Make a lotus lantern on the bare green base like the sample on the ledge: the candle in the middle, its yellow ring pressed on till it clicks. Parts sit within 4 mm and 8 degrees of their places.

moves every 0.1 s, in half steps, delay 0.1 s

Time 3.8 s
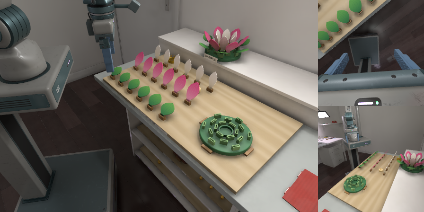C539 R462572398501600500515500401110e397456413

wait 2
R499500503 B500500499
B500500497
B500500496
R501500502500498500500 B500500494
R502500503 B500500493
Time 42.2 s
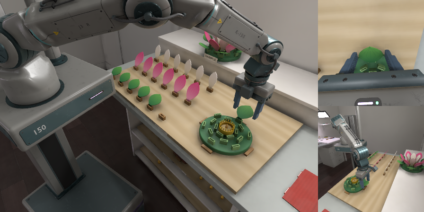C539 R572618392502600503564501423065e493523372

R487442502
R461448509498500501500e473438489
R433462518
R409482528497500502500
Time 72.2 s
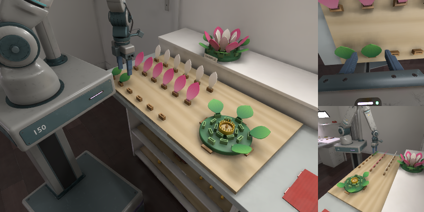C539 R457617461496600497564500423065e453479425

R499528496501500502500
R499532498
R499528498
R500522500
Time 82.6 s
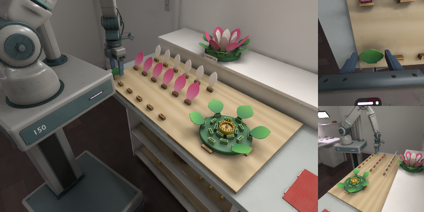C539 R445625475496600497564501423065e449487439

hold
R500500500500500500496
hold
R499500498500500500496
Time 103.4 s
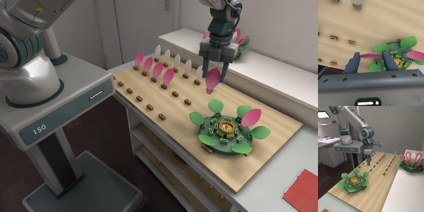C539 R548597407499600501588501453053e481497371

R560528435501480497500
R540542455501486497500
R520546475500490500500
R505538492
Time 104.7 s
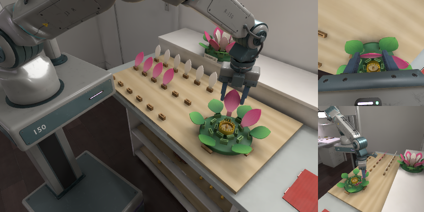C539 R559609395501600505594501465053e487509365

R500514500
R499518498
R499524498
R499526498
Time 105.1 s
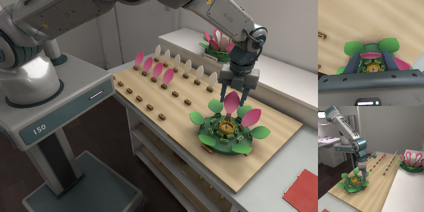C539 R559611395501600505594501465053e487510365

R500514500
hold
hold
R499500498500500500508
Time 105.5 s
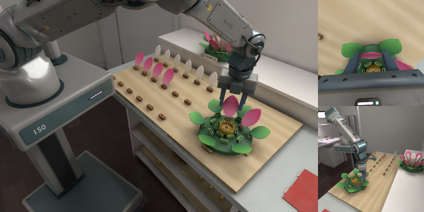C539 R559615395501600505594501465053e488512365

hold
hold
hold
R500490500
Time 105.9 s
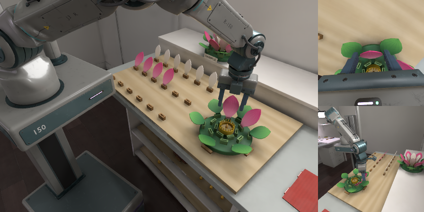C539 R559615395501600505594501465061e488512364

R500472500
R500456500
R499448498
R493450507500502500500
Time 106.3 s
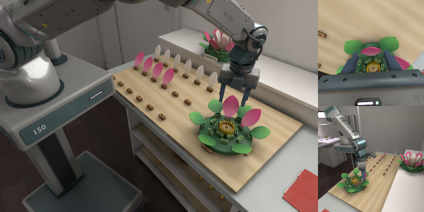C539 R559607395501600505594501465061e486507364

R478456524500506500500
R458468549498512501500
R440484570496518501500
R428498583496522501500
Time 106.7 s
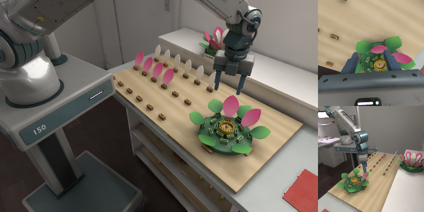C539 R551600404501600503590500457061e481498369

R422504586497522502500e481462548
R422508586497522502500e483470551
R422510586497522502500
R424510588497522502500
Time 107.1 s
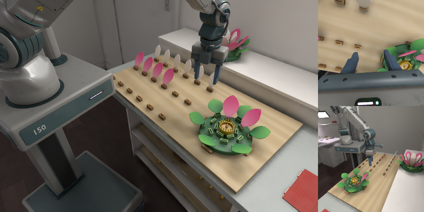C539 R537602419500600501584500445061e479492377

R424510588497522502500
R424510585497522502500
R422510586497522502500
R424512585497520502500
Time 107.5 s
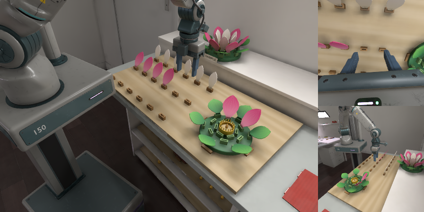C539 R520604440499600498572500431061e474487394

R428514580497520502500
R443518563497516502500
R464522540
R481520519500504500500
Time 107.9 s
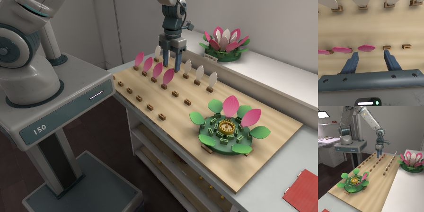C539 R508608453497600496565499424061e472487406

R494512506
R498502501
hold
hold
hold
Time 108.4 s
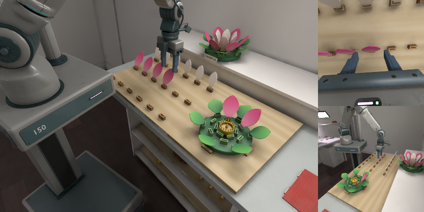C539 R507610454497600496564499423061e472488407

R499514498501498502500
R499530498504498502500
R499538498
R499538498
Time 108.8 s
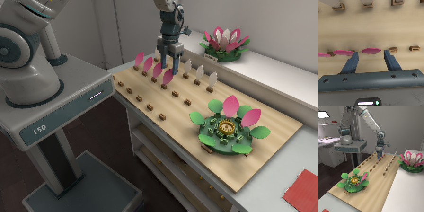C539 R507614454496600498564501423061e474491407

R497530499
R499522498
R499512498
hold
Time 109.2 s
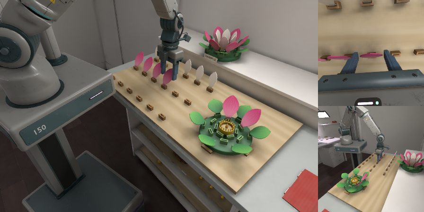C539 R507619453496600498564501423061e476493408

hold
R500498500500500500497
hold
R500500500500500500497
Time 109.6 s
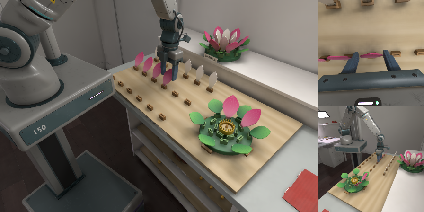C539 R506619454496600498564501423058e476494408

R500500500
R500500500500500500497
hold
R500500500500500500497
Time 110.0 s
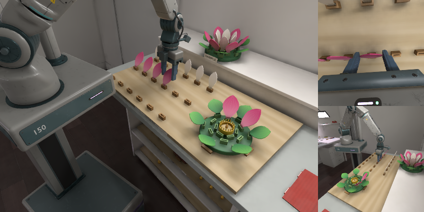C539 R507619454496600498564501423053e476494408

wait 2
R500480500
R500460500
R505438497502508499500
R510430489502518499500
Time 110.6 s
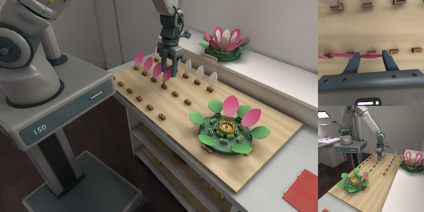C539 R507614454496600498564501423053e475491407

R524430468500528500500
R537442443500536500500
R550466422502540499500
R554486415502540499500e503494450
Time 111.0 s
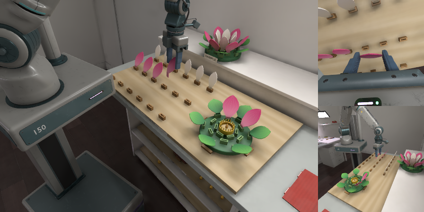C539 R512601445497600499546501411053e469484401

R555496412500540500500e510502453
R556496411499540498500
R555496412499540498500
R555498412499540498500
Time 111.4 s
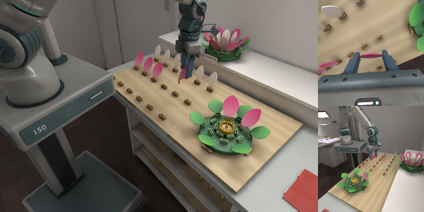C539 R525600425498600501516501401053e471483389

R556498411499540498500
R556496411499540498500
R555496412499540498500
R554498410499540498500
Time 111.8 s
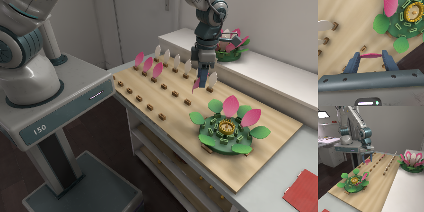C539 R537599407498600501487501401053e473486383

R555498412499540498500
R556496411498540497500
R556496411498540497500
R556496411499540498500
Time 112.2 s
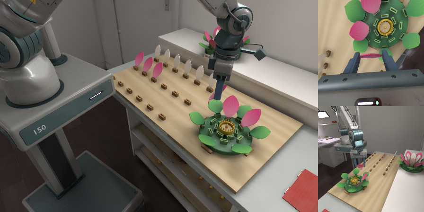C539 R549599388500600500459500409053e477490377

R555498412499540498500
R555498412499540498500
R554506415498540497500
R549518418498538497500
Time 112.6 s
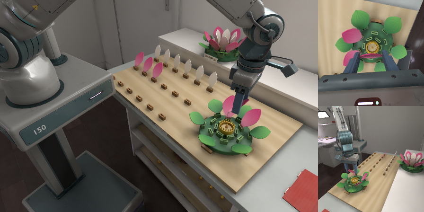C539 R560599370501600500435500424053e482499371

R537536443499528498500
R521546467499518498500
R508542487499510498500
R502528496
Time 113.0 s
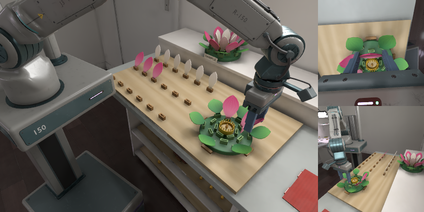C539 R565606362501600499424500435053e486507369

R498514501500500500500
hold
hold
R500498500
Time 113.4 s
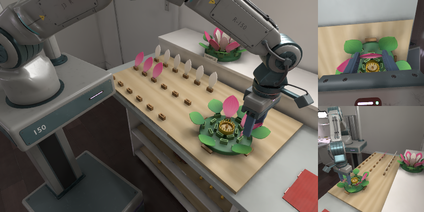C539 R565609362501600499424500435053e487509369

hold
R502504499502500499500
R500510500503500501500
R500516500
R501520502
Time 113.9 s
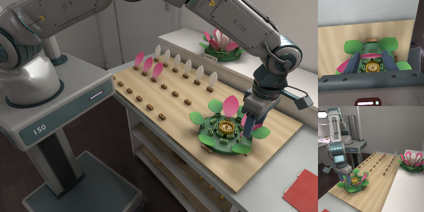C539 R566610361501600500424501435053e488510368

R499524503
R498524501
R498516501
hold
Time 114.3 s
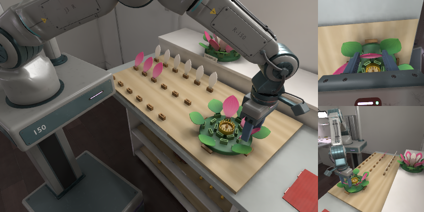C539 R565615362501600500424501435053e489512368

R500500500
hold
R500500500500500500509
hold
hold
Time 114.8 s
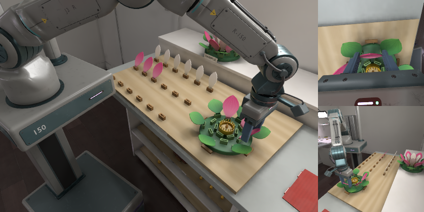C539 R565615362501600500424501435054e489513368

hold
R499496498
R499482498
R500464500
R500452500
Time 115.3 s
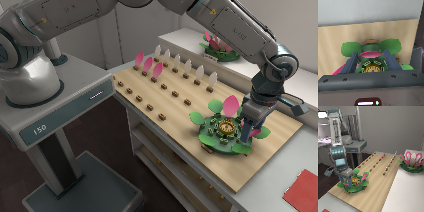C539 R565614362501600500424501435062e488512368

R498452504
R488460515500496500500
R477470534500490500500e482462505
R462480558501478502500e476454511
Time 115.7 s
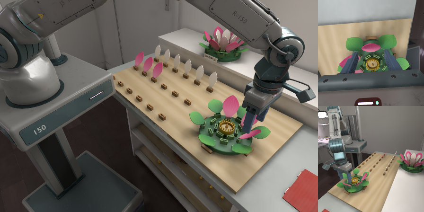C539 R565604363501600500424501435062e486506369

R449490576501468502500
R442498588501462502500
R440500591501462502500
R439502590501462502500
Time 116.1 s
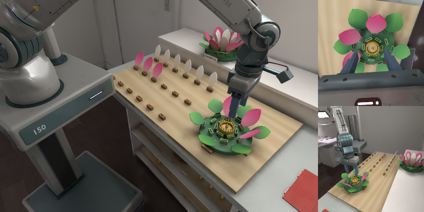C539 R555602377500600501439501421062e481496373

R441500589501462502500
R441500589501462502500
R442500590501460502500
R439502590499460503500
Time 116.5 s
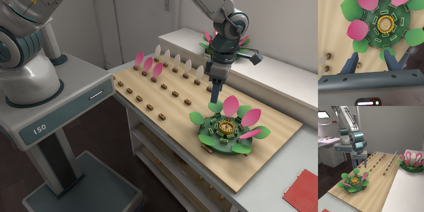C539 R541602398499600501466501406062e475487381

R440500591499462503500
R442500590499462503500
R442500590501462502500
R441502589501462502500
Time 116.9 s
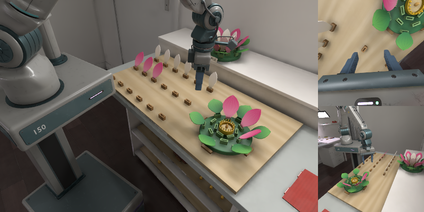C539 R529602417498600500494500400062e472484389

R441500589501462502500
R441500589499462503500
R442500590499462503500
R442500590499460503500
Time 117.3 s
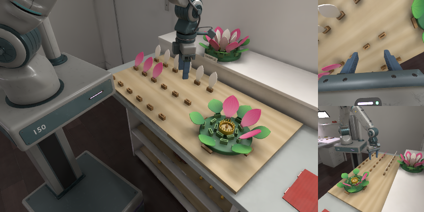C539 R517602436497600499521500402062e469482398

R441502589501460502500
R441502589500462500500
R442502590500462500500
R444508586498464501500e500516543
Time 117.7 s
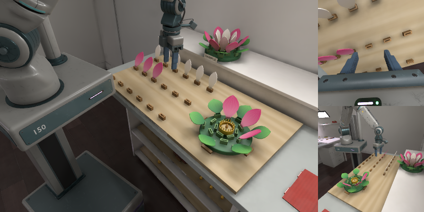C539 R505603454497600498547500412062e467483407

R449516576499466503500e505522540
R464528552499478503500
R480536528500490500500
R493526507
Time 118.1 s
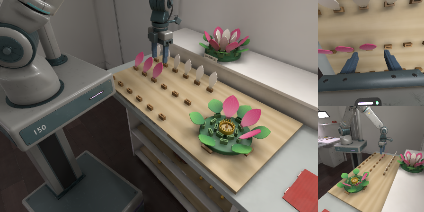C539 R496606467496600497563500423062e468486413

hold
hold
hold
hold
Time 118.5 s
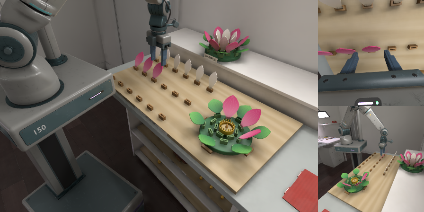C539 R495609468496600497564500423062e469488415

R499514498503498501500
R499530498
R498540497
R499540498
R498532497
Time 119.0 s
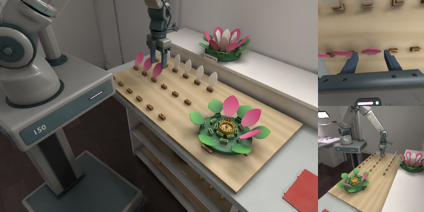C539 R495615468496600498565501424062e471492417

R499522498
R497512499
hold
R500500500
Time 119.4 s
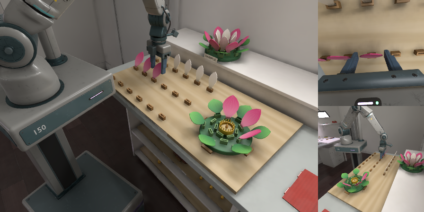C539 R494620468496600498565501424062e472493418

R502500499500500500497
hold
hold
R500498500502500499497
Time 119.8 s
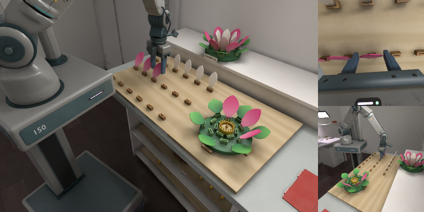C539 R495620468496600498565501424059e472494418

hold
R500500500500500500497
hold
R500500500500500500497
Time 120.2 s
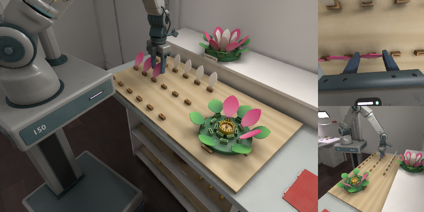C539 R495619468496600498565501424054e472493418

hold
hold
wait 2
R500482500
R500462500
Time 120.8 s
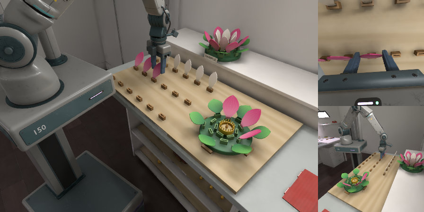C539 R495619468496600498565501424053e472493418

R505440497500490500500
R508430490500480500500
R523428469500468500500
R535438444500458500500
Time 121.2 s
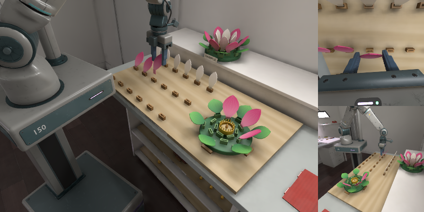C539 R497605465497600498574501433053e468485410

R547458419501452502500
R554478407501450502500
R557490404502450499500
R557492404502450499500
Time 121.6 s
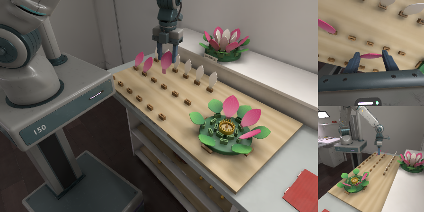C539 R506599450498600498591501458053e469483398

R555492402500450500500
R557490404501450502500e512512416
R557492404501450502500e511514414
R555490402503450501500
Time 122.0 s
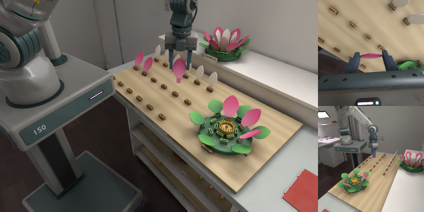C539 R518597430499600499600501493053e471484382

R555492405502448499500
R555492405502448499500
R557492404501450502500
R555494405501450502500
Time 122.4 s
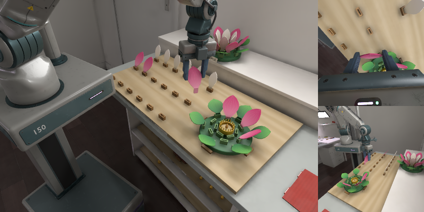C539 R531595407499600500594501533053e473489362

R550514415501452502500
R541536431503456501500
R525554455503466501500
R514558477500476500500
